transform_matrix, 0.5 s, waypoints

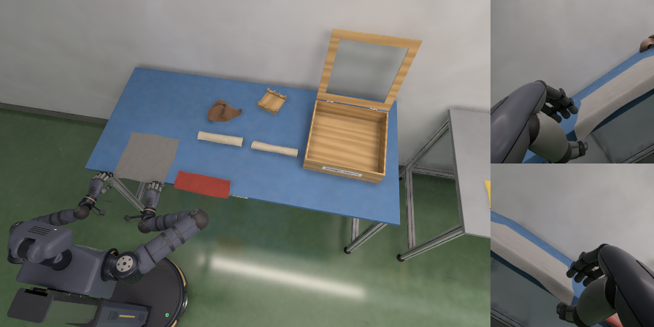R 498 -123 870, 74 9 -67, 67 4 74, 39, tips 15 20 124, 21 74 125, 4 74 125, -13 74 122, -27 76 109. L 510 127 871, 73 -14 -67, -67 9 -74, 39, tips 15 -20 124, 21 -74 126, 4 -74 125, -12 -74 122, -28 -76 110. Base. Camera -43 -752 2341, 46 11 -88, 16 -99 -4
right matrix: -0.097 0.668 0.738 0.498 0.995 0.040 0.094 -0.123 0.033 0.743 -0.668 0.870; gripper: 0.039; thumb: 0.015 0.020 0.124; index: 0.021 0.074 0.125; middle: 0.004 0.074 0.125; ring: -0.013 0.074 0.122; little: -0.027 0.076 0.109
left matrix: -0.166 -0.666 0.728 0.510 -0.986 0.088 -0.145 0.127 0.033 -0.741 -0.671 0.871; gripper: 0.039; thumb: 0.015 -0.020 0.124; index: 0.021 -0.074 0.126; middle: 0.004 -0.074 0.125; ring: -0.012 -0.074 0.122; little: -0.028 -0.076 0.110
base: 0.000 0.000 0.000

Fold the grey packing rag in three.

right matrix: -0.101 0.502 0.859 0.498 0.995 0.052 0.087 -0.124 -0.001 0.863 -0.505 0.847; thumb: 0.015 0.019 0.124
left matrix: -0.178 -0.497 0.849 0.509 -0.984 0.086 -0.156 0.126 0.005 -0.863 -0.505 0.848; gripper: 0.040; thumb: 0.015 -0.020 0.125; index: 0.021 -0.073 0.125; middle: 0.004 -0.075 0.126
